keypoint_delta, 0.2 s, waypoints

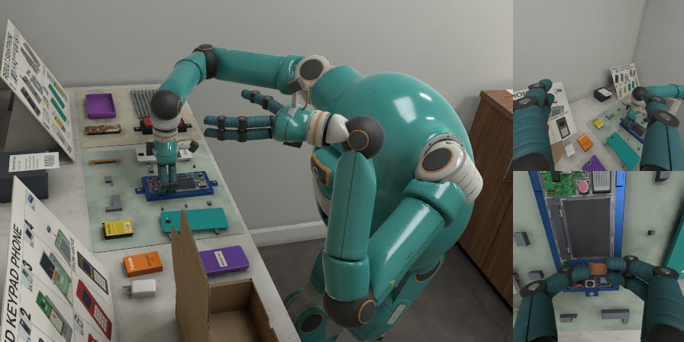R -157 828 1184, 0 100 0, 31 0 -95, 18, tips 0 -18 130, 12 17 130, -12 16 131. L -1 444 885, -92 7 39, 39 -1 92, 126, tips 0 75 145, 12 -74 147, -12 -74 147. Base. Camera 846, 5 54 84, 100 -10 0

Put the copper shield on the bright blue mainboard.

R500501500505500486495500514t500502498i500497499m500497499 L500500500
